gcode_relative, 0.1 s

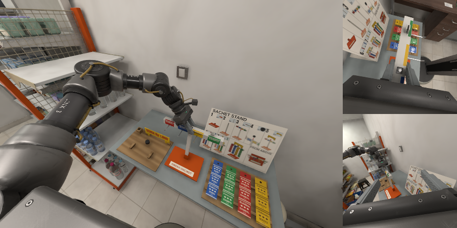R 428 -404 447, 61 79 -7, 79 -61 -3, 110. L 544 39 297, -13 -61 -79, -98 20 0, 28. Base. Head 17 40. Camera 131 25 739, 73 23 -64, 30 -95 0

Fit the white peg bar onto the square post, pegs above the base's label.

T2 G91 G1 X0.0 Y0.2 Z-2.5 A0.0 B0.0 C0.0 S0.0
